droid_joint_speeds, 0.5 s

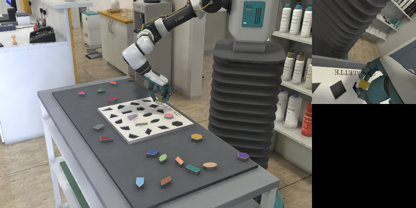R joints -1 61 110 98 -93 -83, 319 -354 874, 0 0 -100, -22 97 0, 20, tips 15 29 124, 24 64 125, 6 65 125, -10 43 56, -22 42 51. Torso joints 359. Base. Camera 1569 -49 1426, -88 -23 -41, -25 97 0

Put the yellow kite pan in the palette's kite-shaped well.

[0.01, -0.01, 0.01, -0.01, -0.01, 0.01, 0.94, 0.000, 0.000, 0.000, 0.000, 0.000, 0.000, 0.000, 0.000, 0.000, 0.000, 0.000, 0.000, 0.000, 0.000, 0.000, 0.000, 0.001, 0.007, 0.039]
